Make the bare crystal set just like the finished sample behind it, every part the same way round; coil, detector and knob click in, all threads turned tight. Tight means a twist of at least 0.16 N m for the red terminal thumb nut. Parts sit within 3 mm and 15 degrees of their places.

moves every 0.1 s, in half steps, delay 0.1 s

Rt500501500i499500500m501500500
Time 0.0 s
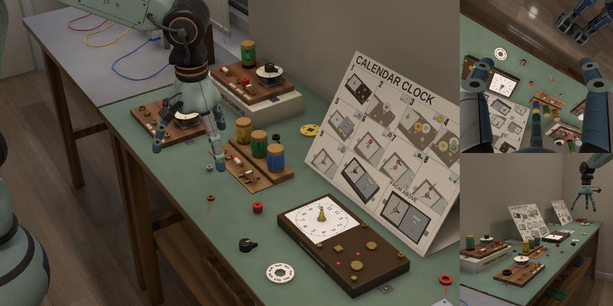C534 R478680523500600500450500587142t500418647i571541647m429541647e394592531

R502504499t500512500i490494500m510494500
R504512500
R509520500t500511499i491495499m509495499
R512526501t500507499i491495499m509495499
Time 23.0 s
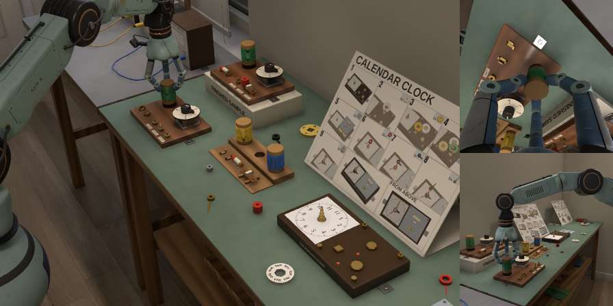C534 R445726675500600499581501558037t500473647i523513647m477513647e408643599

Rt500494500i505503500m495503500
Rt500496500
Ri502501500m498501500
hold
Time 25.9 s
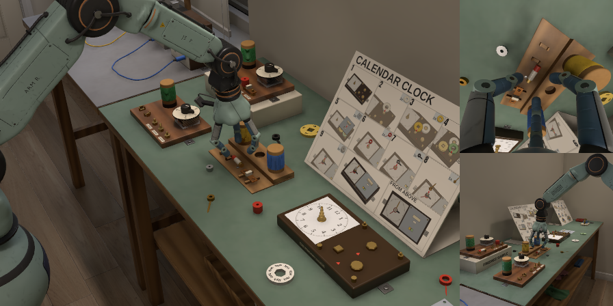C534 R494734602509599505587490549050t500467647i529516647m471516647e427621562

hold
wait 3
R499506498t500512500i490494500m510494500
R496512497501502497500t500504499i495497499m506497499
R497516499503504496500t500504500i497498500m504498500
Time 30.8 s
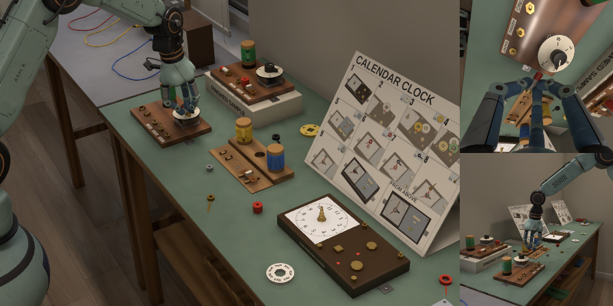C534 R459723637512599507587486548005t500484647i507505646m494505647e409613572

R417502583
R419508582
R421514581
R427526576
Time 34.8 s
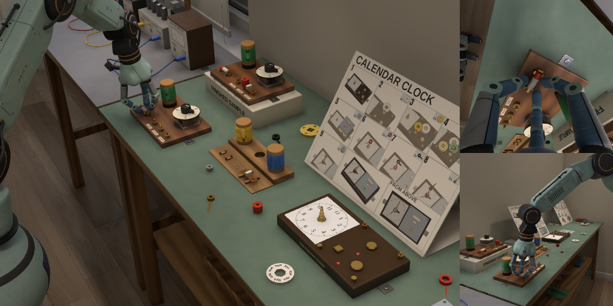C534 R429737666512599507587486548024t500476647i516509646m484510647e399625592

Rm498500500
hold
R502490499
R504472498
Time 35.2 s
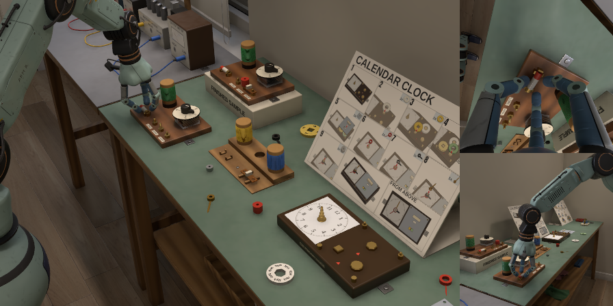C534 R429737666512599507587486548026t500478647i518511646m482511647e399626593

R516454483497496499500
R537440455496490500500
R559446432493478499500
R574462415488460499500
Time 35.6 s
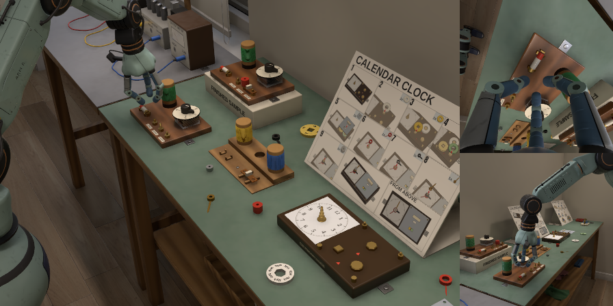C534 R435726659512599506584487553026t500478647i518511646m482511647e400620587

R578482408484446500500
R581492406481436499500
R585498404478430501500
R584500403477426503500
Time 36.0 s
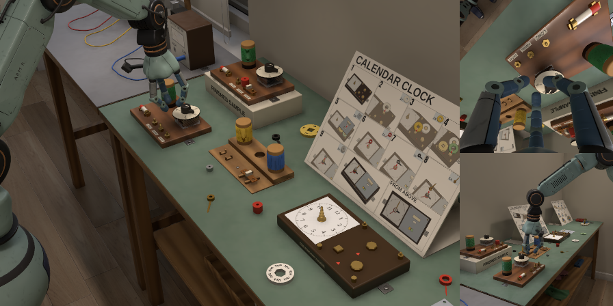C534 R452722640512599500554494584026t500478647i518511646m482511647e405614577

R584500403478424505500
R583500405478424505500
R585500404479426507500
R583502405480430509500
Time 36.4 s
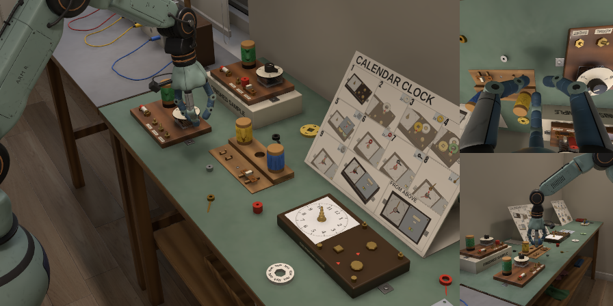C534 R471722619511599490501510600026t500478647i518511646m482511647e413614570

R585504404481436508500
R583506405484444509500
R580514407488460507500
R575530412492480502500
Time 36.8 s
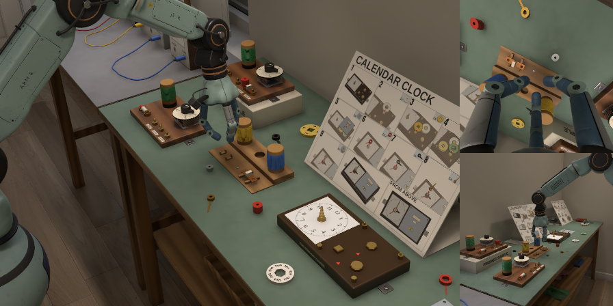C534 R489723598510598483457519588026t500478647i518511646m482511647e421617564

R561540431497492499500
R534548461
R513538486
hold
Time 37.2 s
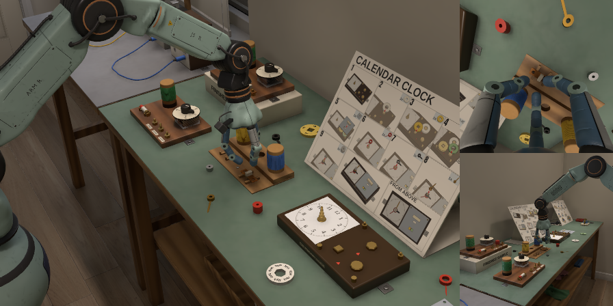C534 R500732585510598482451520585026t500478647i518511646m482511647e429623561

R500504500
R500500500
hold
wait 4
R499510498
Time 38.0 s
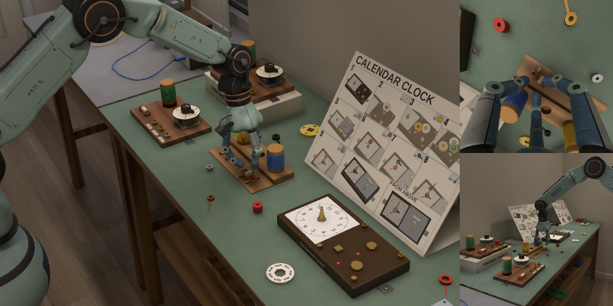C534 R500733585511598482451521585026t500478647i518511646m482511647e430624561

R499520498500502500500
R500524496
R500524496
R501522497
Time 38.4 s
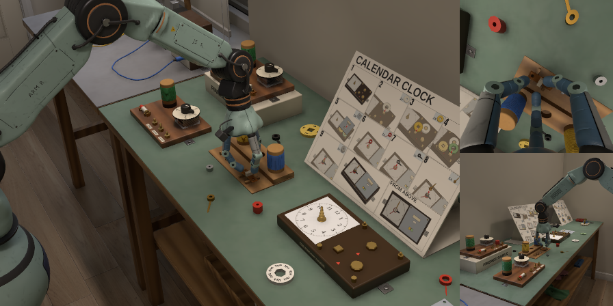C534 R500737585510598482452521585026t500478647i518511646m482511647e431625561

R501518497
hold
hold
hold
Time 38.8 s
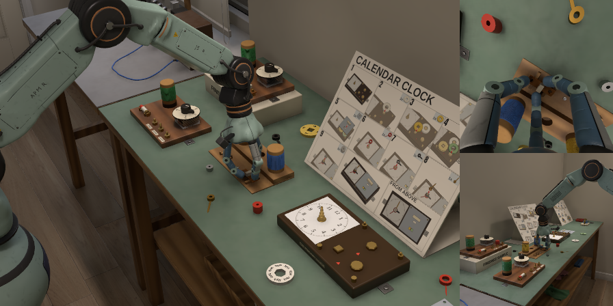C534 R500740584510598482452521585026t500478647i518511646m482511647e432627562

Rt500506499i496498500m505497499
hold
Rt500506500i496498500m505497500
Rt500505500i496497500m504498500
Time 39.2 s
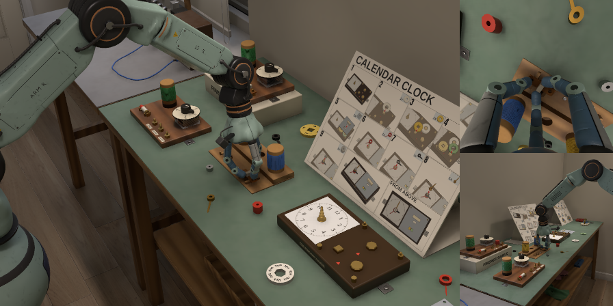C534 R500740584510598482452521585018t500484646i516509647m485508646e432627562

Rt500504500i501500500m499501500
Rt500505500i500501500m499501500
Rt500505500i500501500
Rt500505500
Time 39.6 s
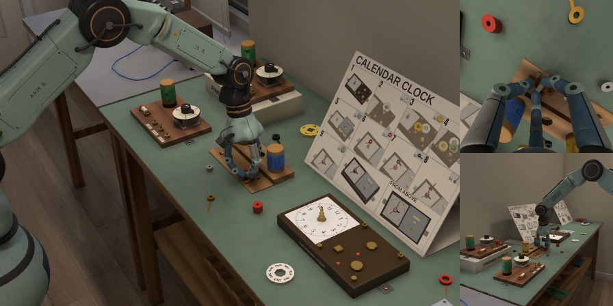C534 R500740584510598482452521585015t500489647i516509647m485508647e432627562

Rt500505500
Rt500501499i498499499m502499499
Rt500502498i494497497m506497497
hold
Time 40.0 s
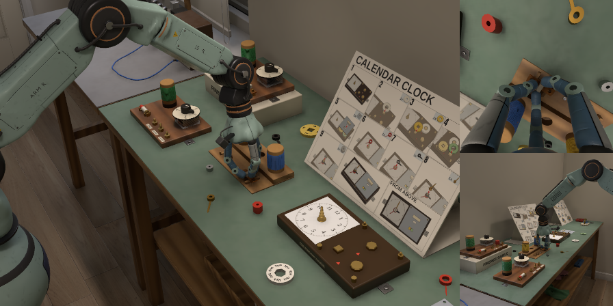C534 R500740584510598482452521585011t500493646i515509647m485508647e432627562

Rt500502499i494497498m506497498
hold
hold
Rm505499498
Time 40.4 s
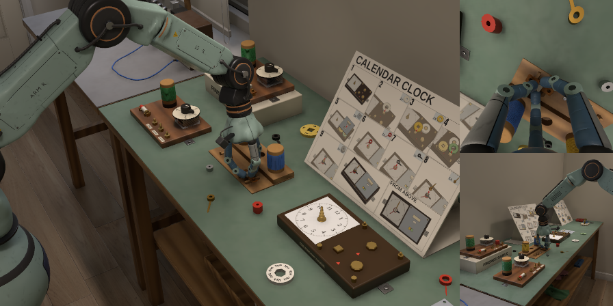C534 R500740584510598482452521585009t500494645i514507647m486506646e432627562

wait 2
R499482503
R494464506
R472450524
R449444545
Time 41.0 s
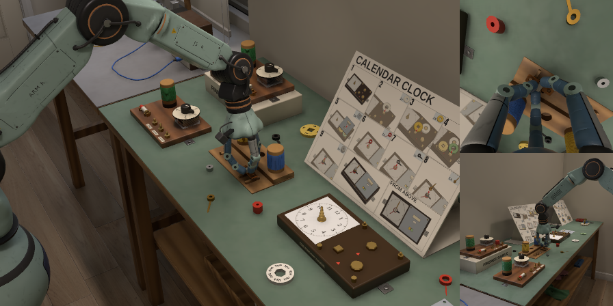C534 R500736585510598482452521585009t500494645i514507647m486506646e431625561

R431454566
R422474574
R416488579
R414494580
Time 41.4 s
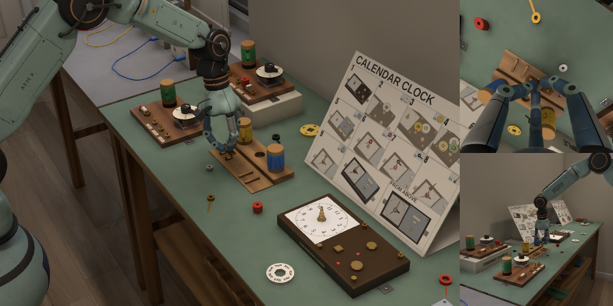C534 R486727597511598482452521585008t500494645i514507647m486506646e421617564

R414500580
R414500580
R416502579
R416504579
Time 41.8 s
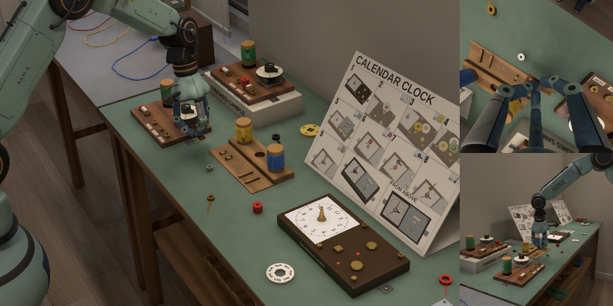C534 R467727615511598481452521585008t500494645i514507647m486506646e413615572

R419508578501500502500
R427512567
R445518550
R467520531
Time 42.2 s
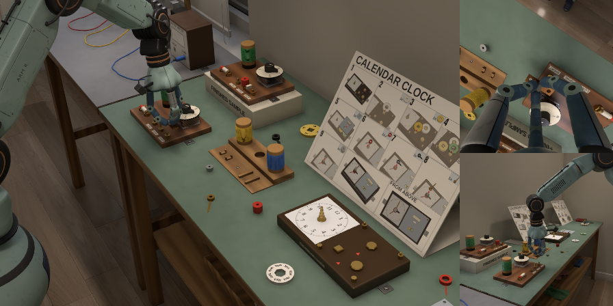C534 R449728630511598481452521585008t500494645i514507647m486506646e407617580

R487516514
hold
hold
hold
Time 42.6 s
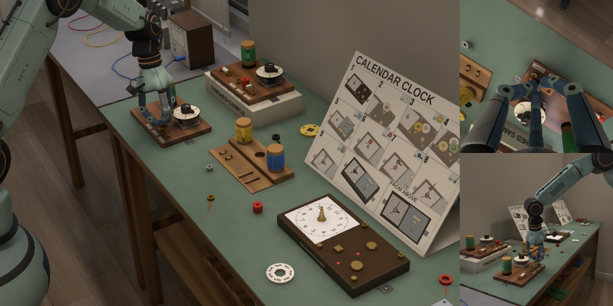C534 R445731635510598482452521585008t500494645i514507647m486506646e406619583

hold
R500500500i494498497
hold
hold
R500502500503498501500m506499498
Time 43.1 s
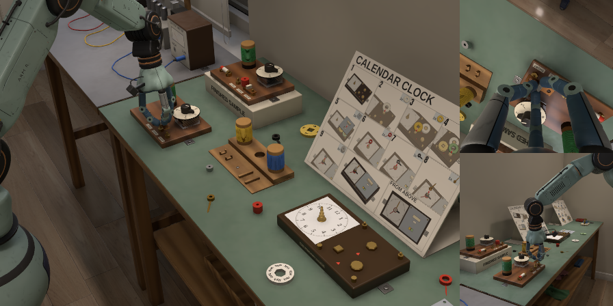C534 R445731635510598482452521585008t500494645i514507646m486506646e406619583

R499506503i495499498
R499506503503498501500
R499506503504498500500
R500512500
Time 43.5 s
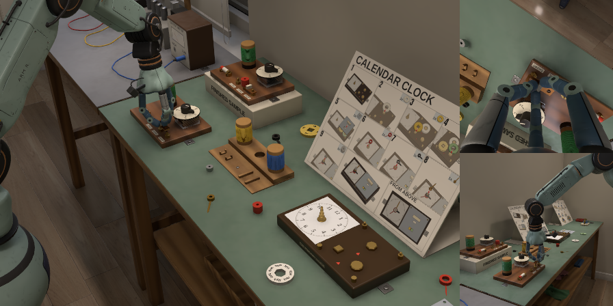C534 R444732635510598484451519585008t500494645i514507646m486507646e406619582

R500518500499500498500i494499498
R496516502492500489500
R495512503486500478500
R493508504486502474500
